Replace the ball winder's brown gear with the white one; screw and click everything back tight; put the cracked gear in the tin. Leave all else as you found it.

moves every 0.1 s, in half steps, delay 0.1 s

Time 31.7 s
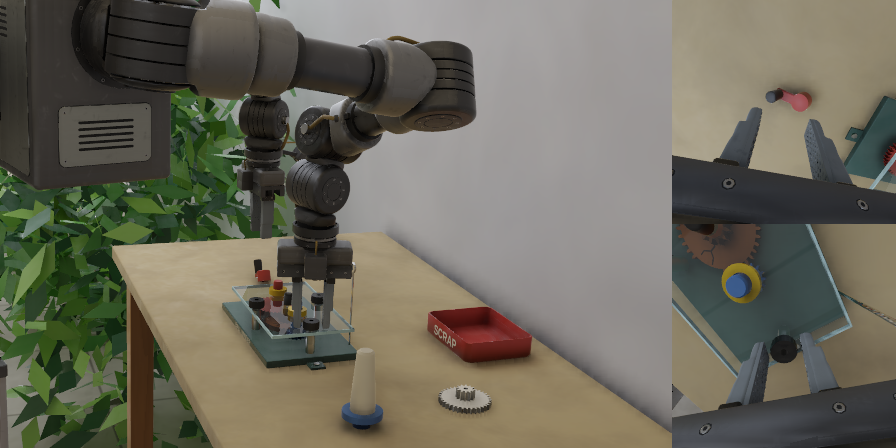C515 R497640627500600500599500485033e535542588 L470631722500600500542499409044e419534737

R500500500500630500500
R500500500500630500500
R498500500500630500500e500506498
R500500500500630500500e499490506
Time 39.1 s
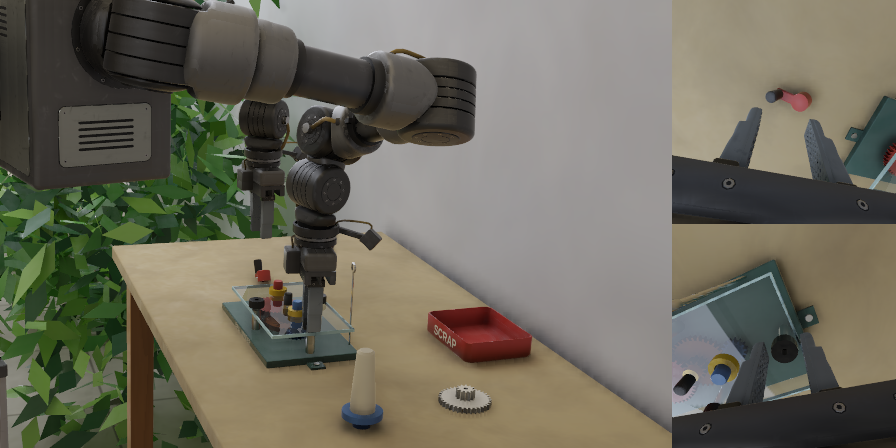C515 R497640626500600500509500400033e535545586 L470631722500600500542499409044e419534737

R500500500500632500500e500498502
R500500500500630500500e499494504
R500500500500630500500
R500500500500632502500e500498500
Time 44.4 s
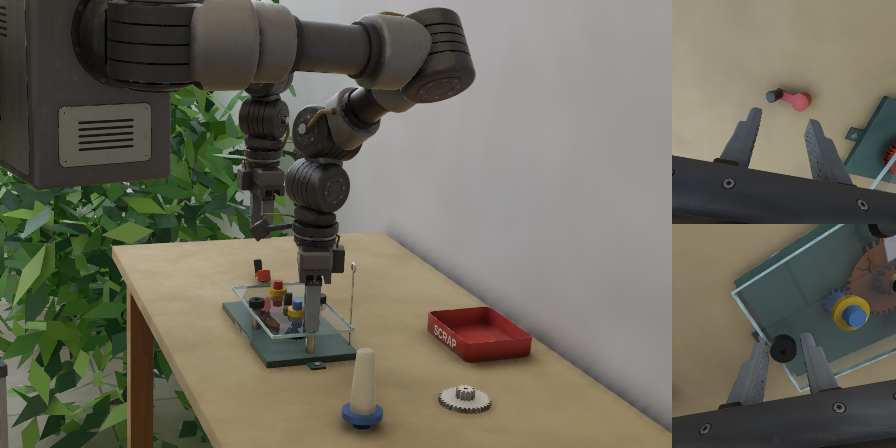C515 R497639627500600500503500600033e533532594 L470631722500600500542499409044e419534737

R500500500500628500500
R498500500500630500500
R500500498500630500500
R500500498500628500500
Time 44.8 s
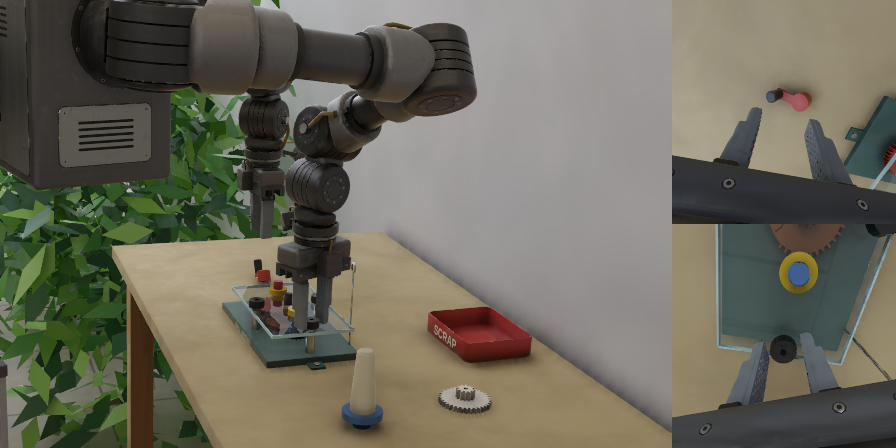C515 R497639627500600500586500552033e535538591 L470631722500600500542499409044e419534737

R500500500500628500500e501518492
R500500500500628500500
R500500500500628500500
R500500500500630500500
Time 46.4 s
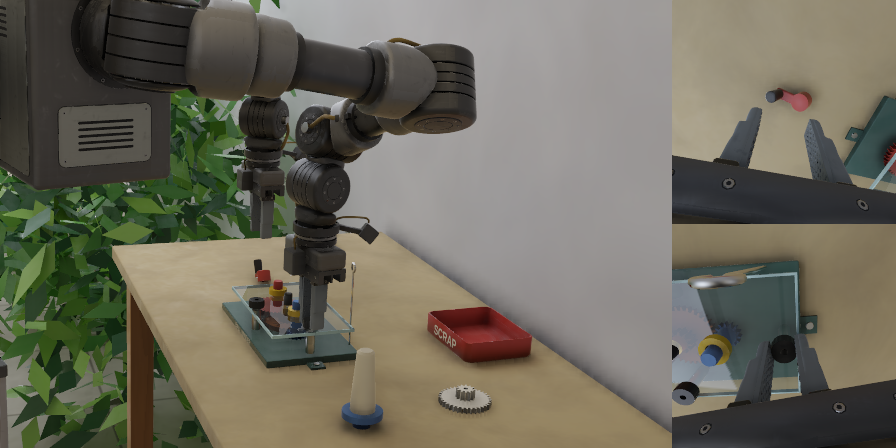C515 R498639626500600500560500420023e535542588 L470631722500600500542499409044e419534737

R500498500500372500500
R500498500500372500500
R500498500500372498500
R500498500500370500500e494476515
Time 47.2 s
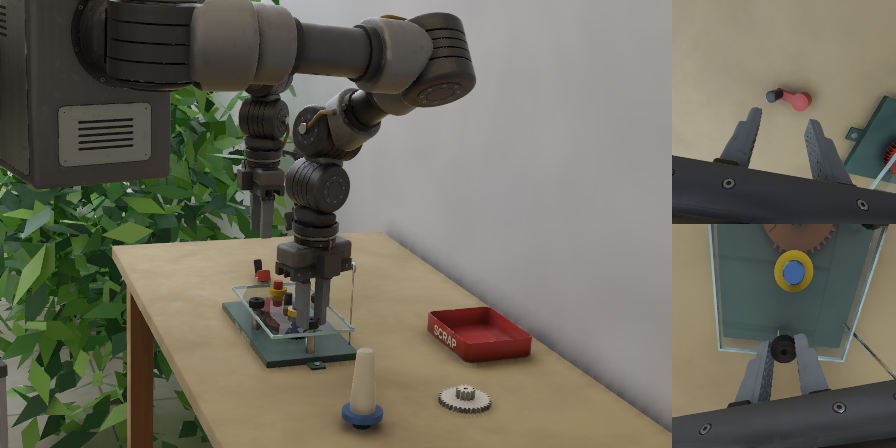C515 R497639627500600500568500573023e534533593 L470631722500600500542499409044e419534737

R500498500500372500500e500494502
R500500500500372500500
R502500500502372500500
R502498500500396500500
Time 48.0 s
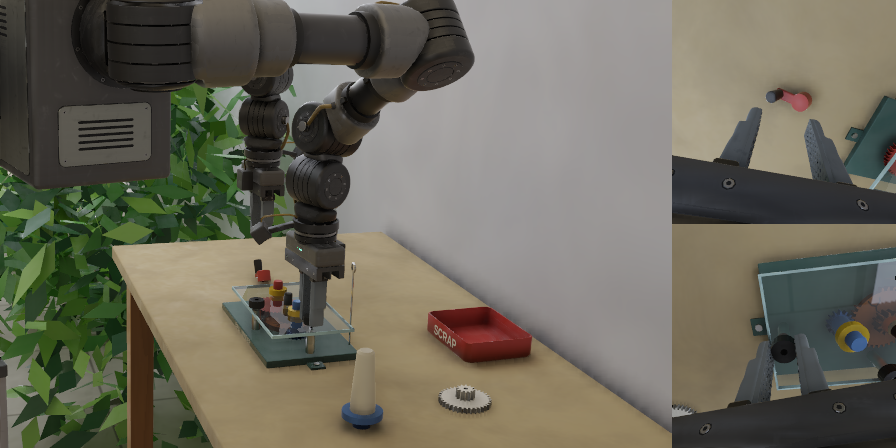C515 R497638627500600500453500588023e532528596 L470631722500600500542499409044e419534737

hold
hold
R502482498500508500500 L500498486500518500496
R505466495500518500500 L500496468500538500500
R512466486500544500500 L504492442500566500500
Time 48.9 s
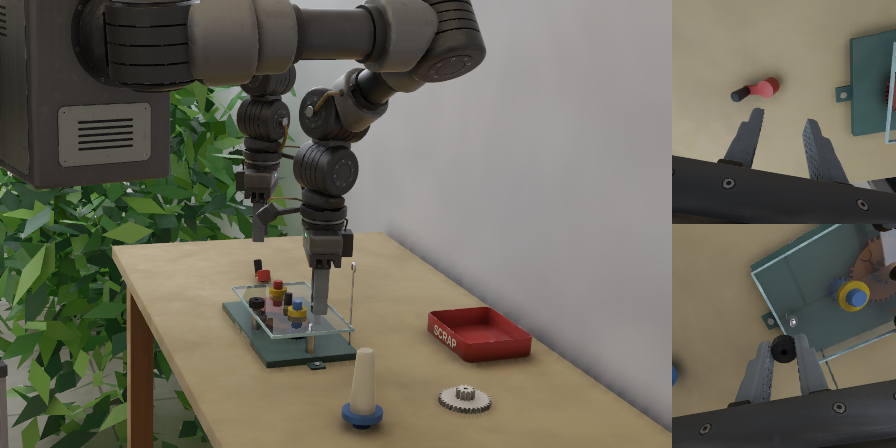C515 R501633622500600500505500600023e537526587 L471629705500600500475500403040e427530732

R531522466500616500500 L506486402500616500500
R529522466500616500500 L504486402500616500500
R529524464500616500500 L506486400500616500500
R529522464500616500500 L508486402500614500500
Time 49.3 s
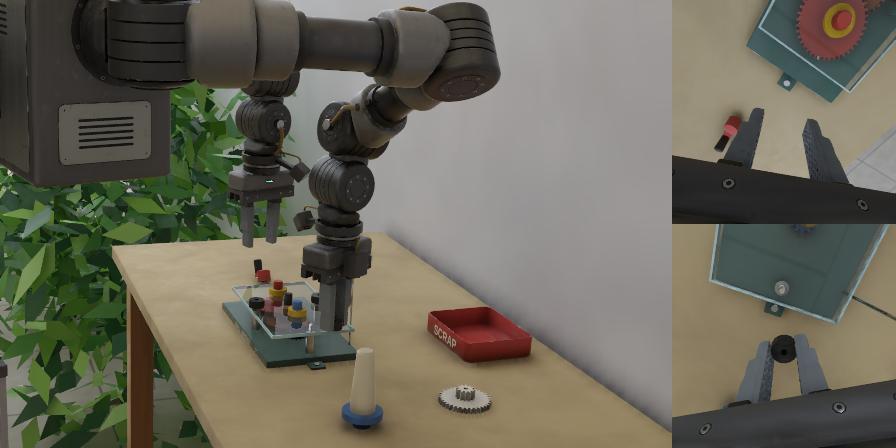C515 R507637616500600500568500573023e540530580 L472627688500600500419500441040e436527726

R531524466500616500500 L506486402500616500500
R529524466500616500500e511526451 L506486402500616500500e562474430
R529522468500616498500 L505486404500614500500
R529522468500612498500 L505488408500610500500
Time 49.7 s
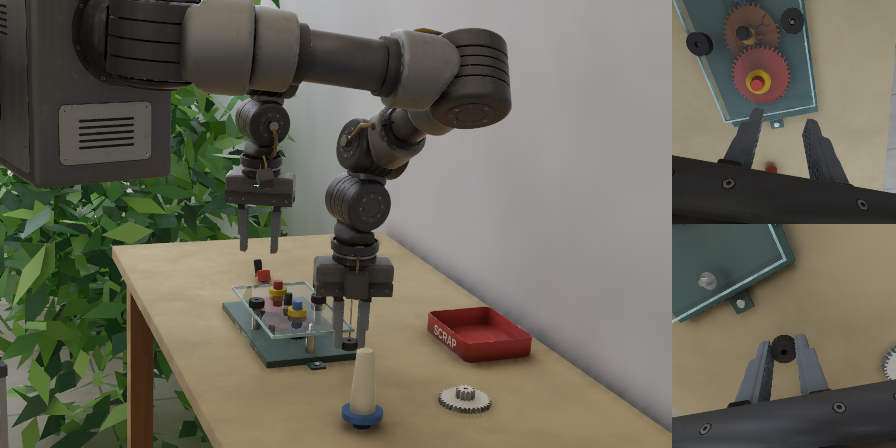C515 R513641609499600500600501503023e543536569 L474624668501600500401501517040e449523714

R526524469500604500500 L506492414500602500500
R522534475500582500500 L503506432500580502500
R514538484500556500500 L503520452500556502500
R507536493500528500500 L501528476498528500500
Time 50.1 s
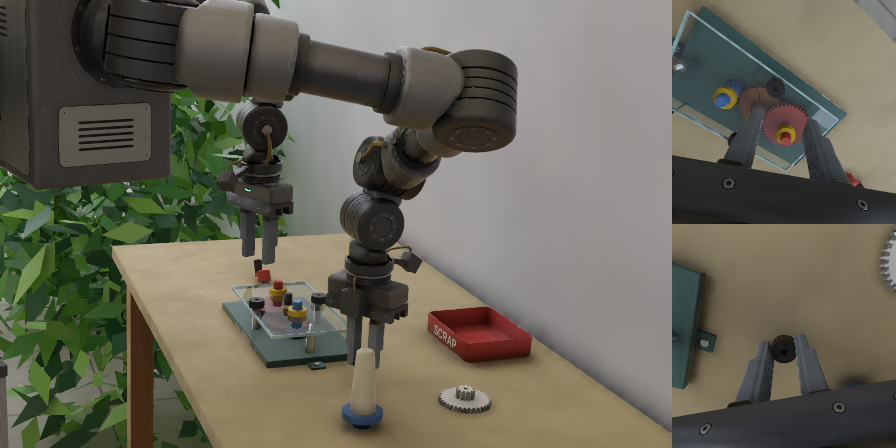C515 R518647603500600500579500438023e544542560 L475623652500600500434500575040e459520700

R502530498 L499530494498510500500
R500516502 L498520502
R498506502500500500518
hold
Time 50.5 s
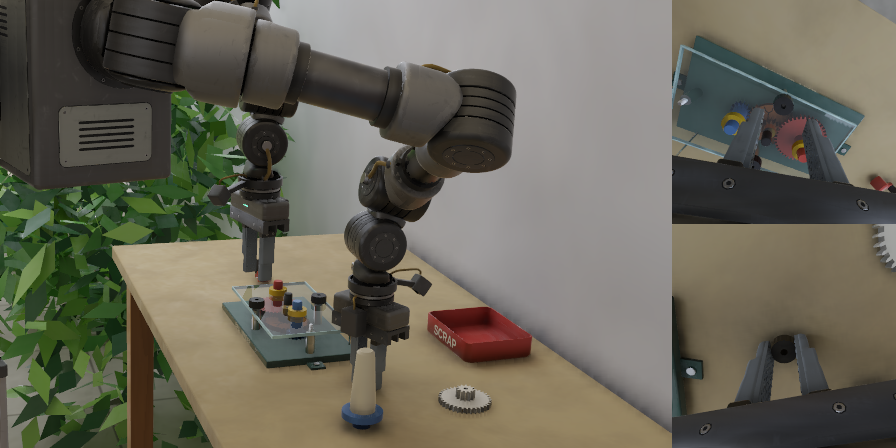C515 R519653602500600500570500429023e543547559 L475628649500600500445500583040e461525697

hold
hold
hold
hold
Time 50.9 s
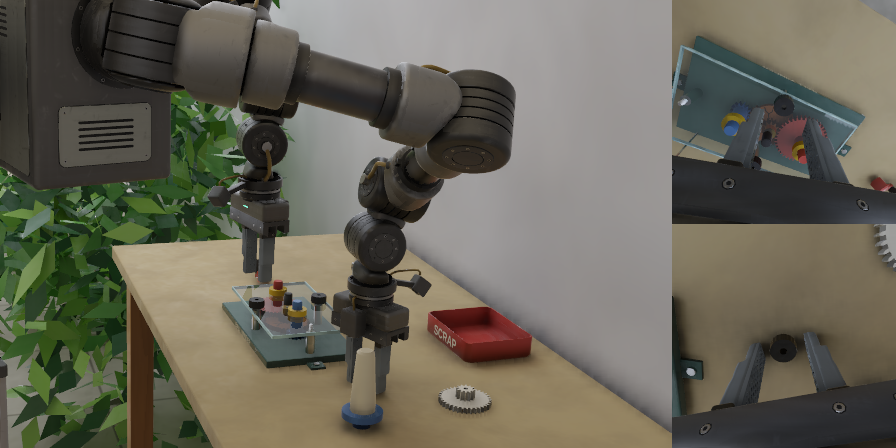C515 R519653602500600500570500429041e543547559 L475628648500600500444500583040e460525697

R500482500 L500514500
R500462498500506500500e506468501 L500530500
R502450498500532500500 L500546500
R500450498500560500500 L500550502
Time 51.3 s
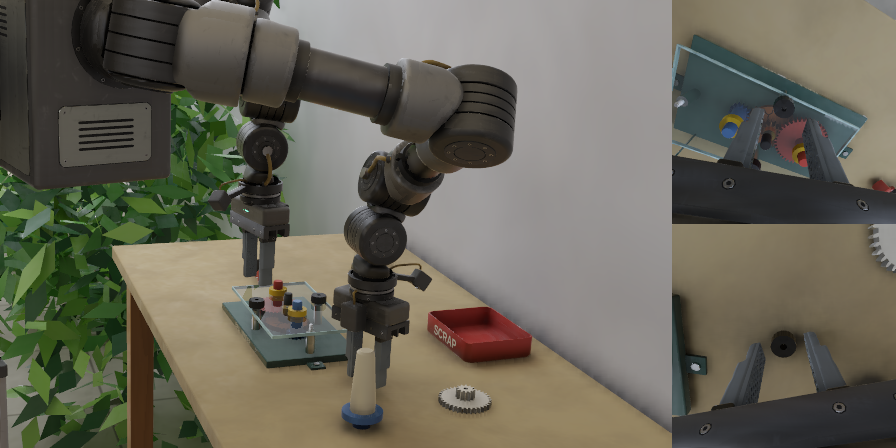C515 R519648602500600501568500426041e544542558 L475632648500600500444500583040e461529697

R501456496500588502500 L500544500
R503460494500606502500 L500532498500502498460
R505462493500616500500e504482484 L500518498
R503464494498616500500 L500506500
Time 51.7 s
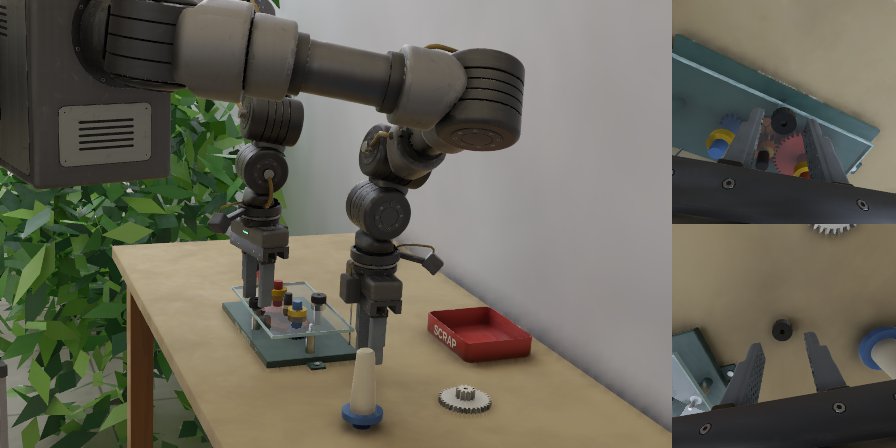C515 R519639601500600501513501401041e545539554 L475640649500600500445500583031e461535696

R503466496498612500500
R503468496500604502500
R503476496500580500500
R503484496500556500500
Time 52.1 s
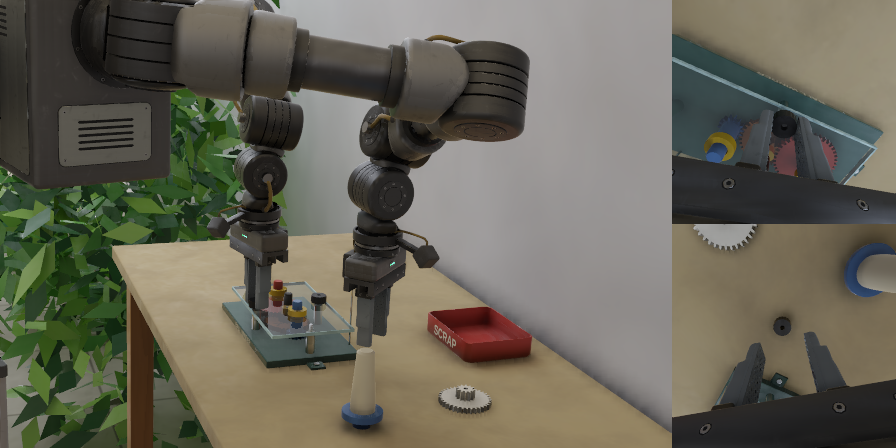C515 R520633600500600500449500414041e546537553 L475640649501600500445500583023e461535696

R500492498500530500500
hold
hold
hold
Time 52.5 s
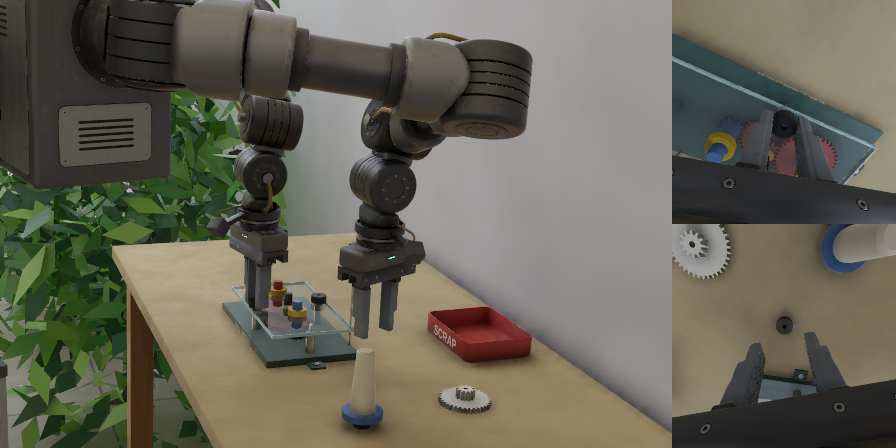C515 R520631600500600501428500430041e546536551 L475640649501600500445500583023e461535696

L500500500500450500500
L500500500500400500500
L500500500500372500500
L500500500500370500500
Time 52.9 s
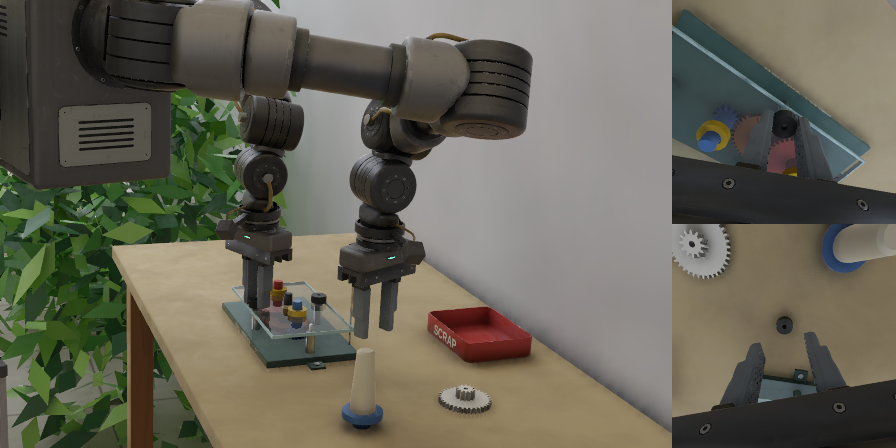C515 R520631600500600500429500430041e546537551 L475640649500600500415500553022e460538697

L500500500498370500500
L500500500500370500500e491524509
L500500500500370500500
L500500500500370500500
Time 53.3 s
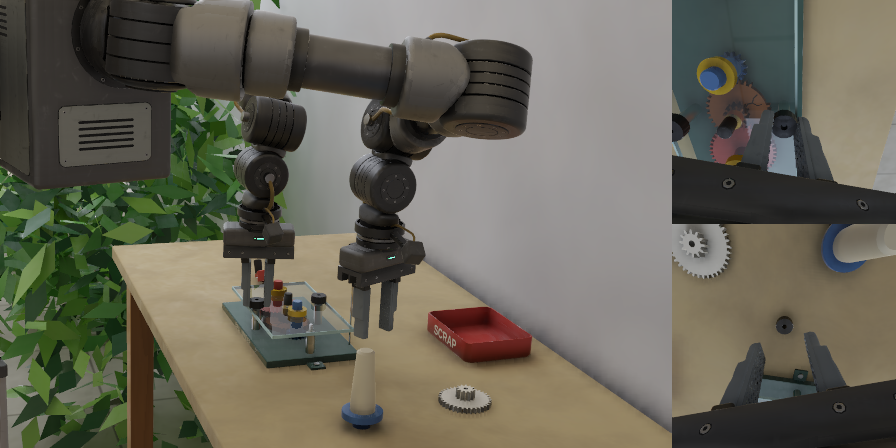C515 R520631600500600501429500430041e546537551 L475640649500600500402500479022e458542699

L500500500500368500500e495508505
L500500500500368500500e500500500
L502500500500370500500e502494498
L502500500500370500500e502494498
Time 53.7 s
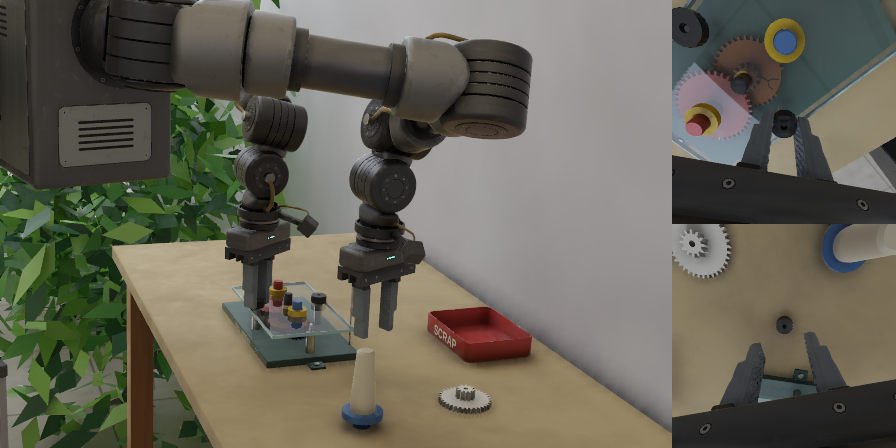C515 R520631600500600501429500430041e546537551 L475640649500600500465500406022e457545700

L502500500500370500500
L502500500500368498500e500500500
L502500500500368498500e500500500
L502500500500370500500e500502500
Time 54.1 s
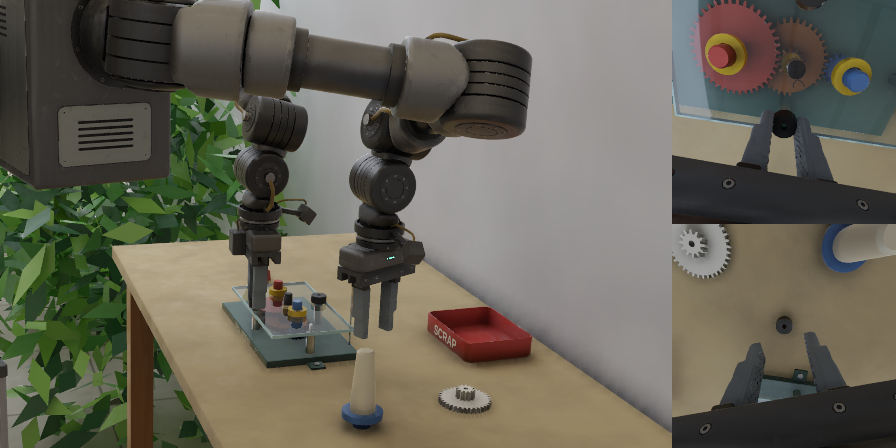C515 R520631600500600500429500430041e546537551 L475640649500600500551500414022e457545700

Re501492504 L502500500500370500500e500498500
L502500500500370500500
L500500500500370500500e503496496
L500500500500368500500e503498496
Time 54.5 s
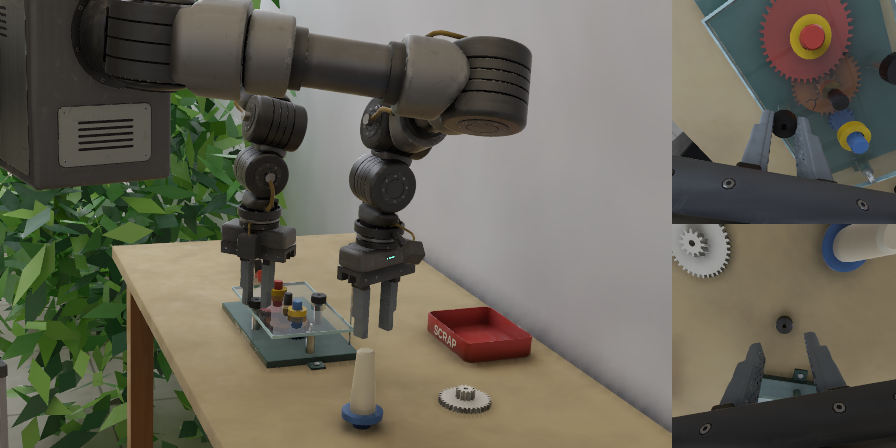C515 R520631600500600501429501430041e546536552 L475640649500600500597500475022e457545700

L500500500500370500500e502496498
L500500500500368500500e500500500
L500500500500368500500
L500500500500370500500e502494498
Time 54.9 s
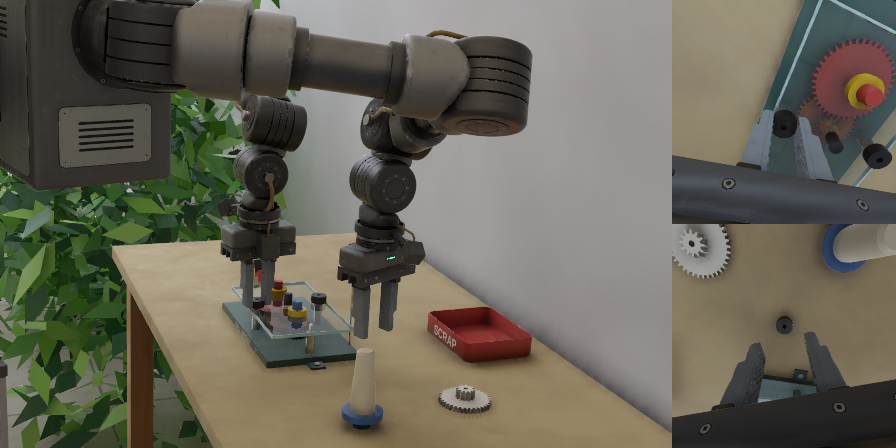C515 R520631600500600501429500430041e546535552 L475640649500600500573500568022e457545700

L500500500500370500500
L500500500500376500500e498506502
L500500500500418500500
hold
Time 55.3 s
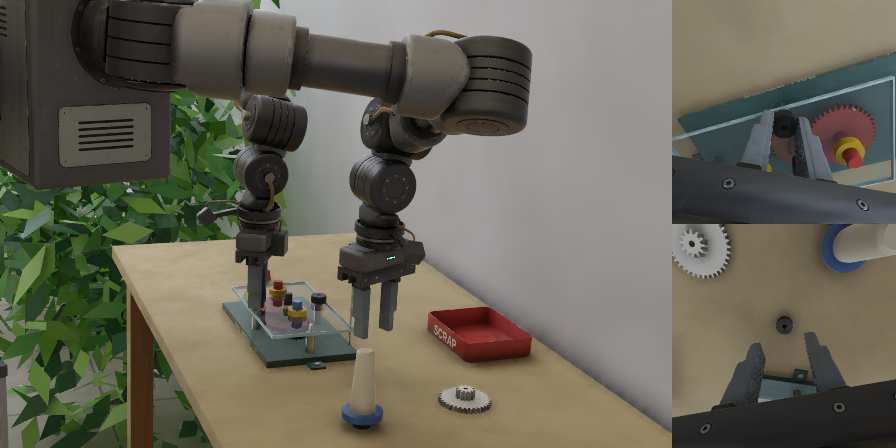C515 R520631600500600501429500430041e546536552 L475640649500600500498500600022e457546700

hold
hold
L500500500500500500511
hold
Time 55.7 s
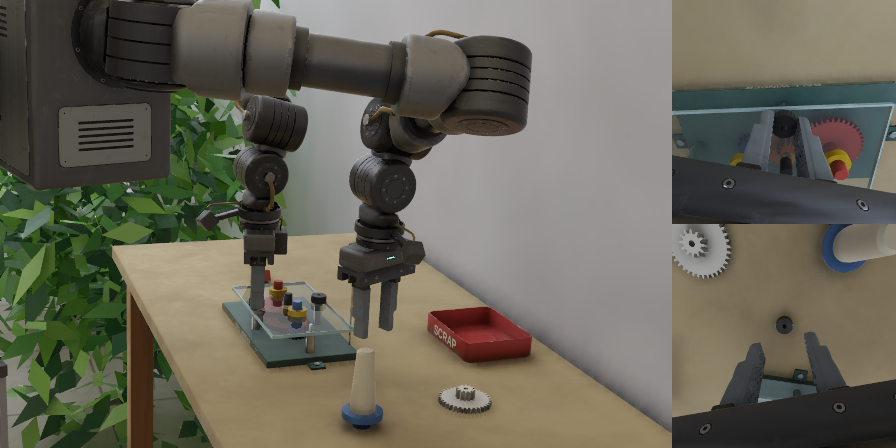C515 R520631600500600501429500430041e546536552 L475640649500600500490500600022e456546700

hold
hold
L500500500500508500500
L500500500500550500500
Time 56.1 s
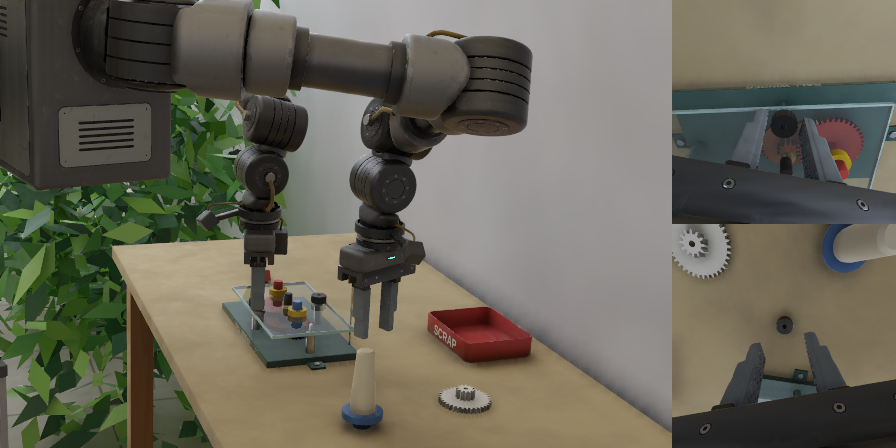C515 R520631600500600501429500430041e546536552 L475640649500600500490500600033e456546700

L500500500500596500500
L498500500500622500500e509474495
L500498500500630500500
L500498500500630500500e511466491
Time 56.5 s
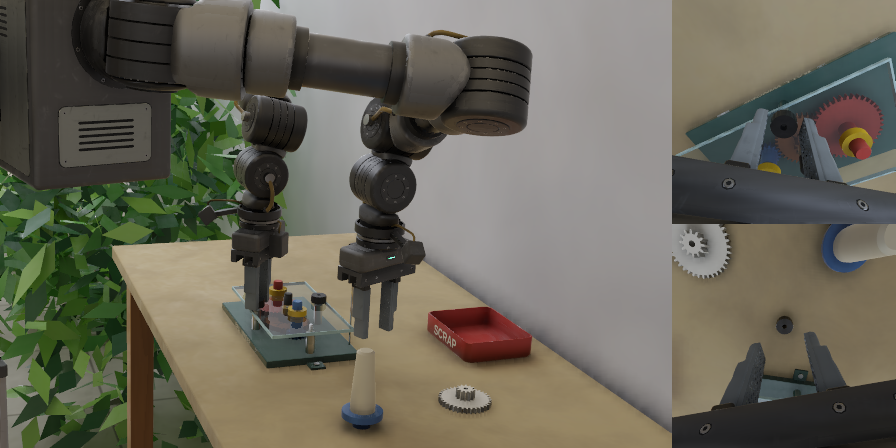C515 R520631600500600500429500430041e546536552 L475640649501600500552500586033e458542699

L500500500500630500500
L498500500500630500500
L498500500500632500500e512468486
L500498500500630500500
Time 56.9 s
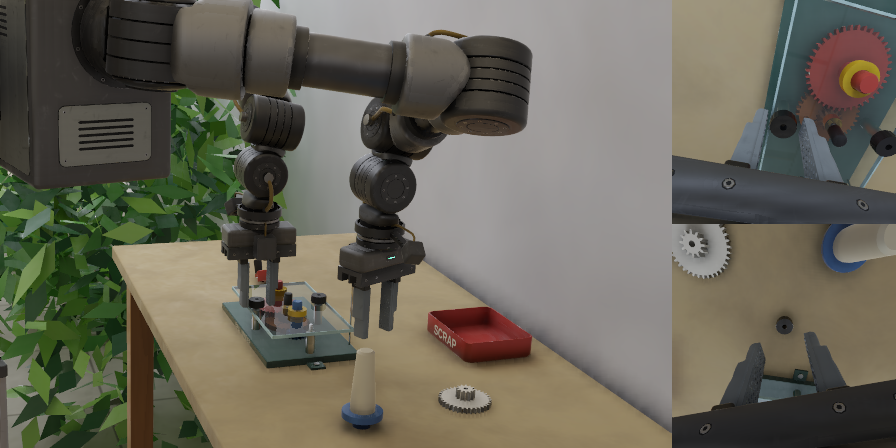C515 R520631600500600500429500430041e546536552 L475640648500600500599500514033e460536697

L500498502500632500500
L500500500500630500500
L500500500500630500500e503492496
L500500500500630500500
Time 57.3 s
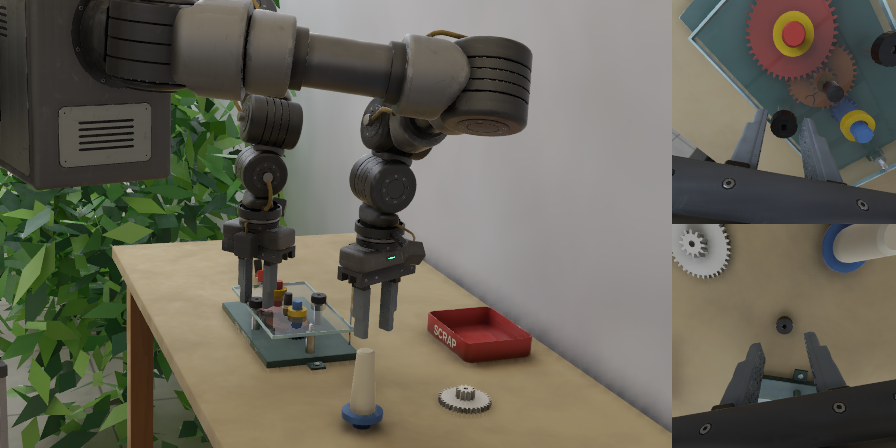C515 R520631600500600501429500430041e546535552 L475640648500600500573500431033e462532694

L500500502500630500500e500502500
L500500500500632500500e500498502
L500500500500630500500e497508504
L500498500500630500500
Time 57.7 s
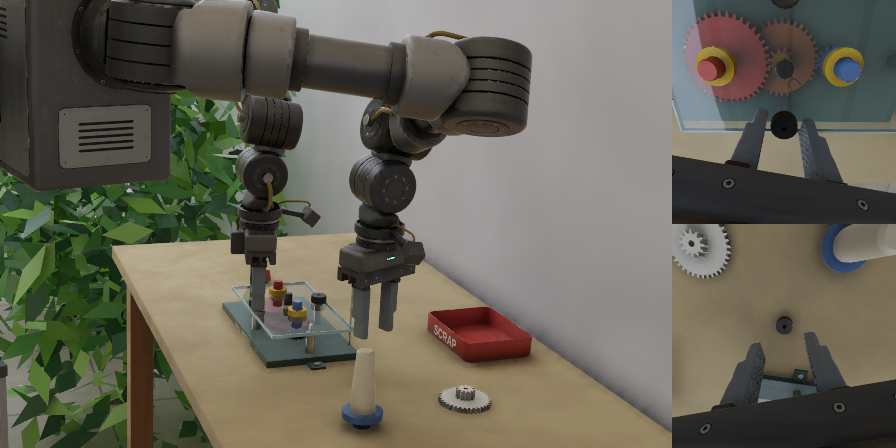C515 R520631600500600500429500430041e546535552 L475640649500600500492500400033e462532694

L498500500500630500500e497506504
L500500500500630500500
L500500500500630500500e500502500
L500500500500632500500
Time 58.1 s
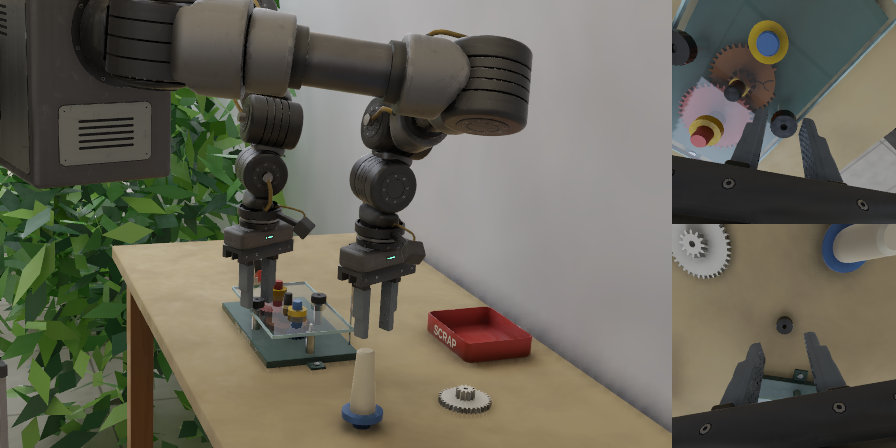C515 R520631600500600500429500430041e546536552 L475640649500600500418500443033e462532694

L500500500498630500500e497502506
L500500500500630500500e497504506
L498500500500628500500
L500500500500630500500
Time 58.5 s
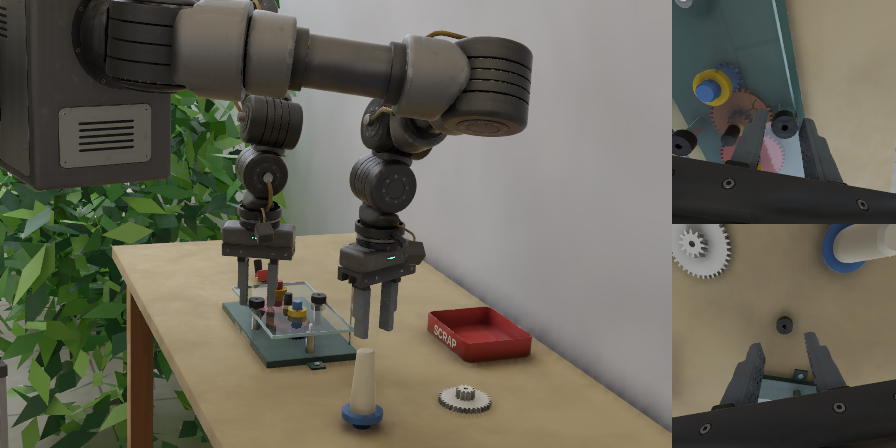C515 R520631600500600501429500430041e546536552 L475640649500600500402500518033e462532695

L500500500500622500467
L500498500500582500500
hold
L500498500
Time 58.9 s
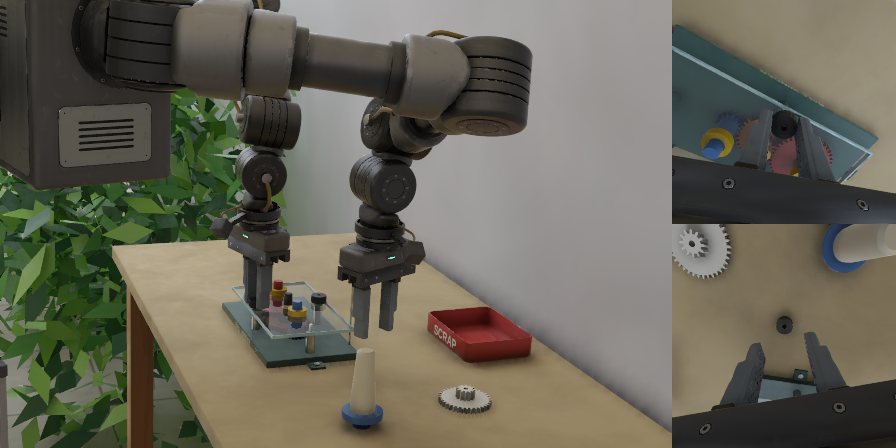C515 R520631600500600501429500430041e546536552 L475640649500600500444500583023e463528692

L500498500500492500500
L500498500500450500500
L500498500500404500500
L500498500500376500500e492522515
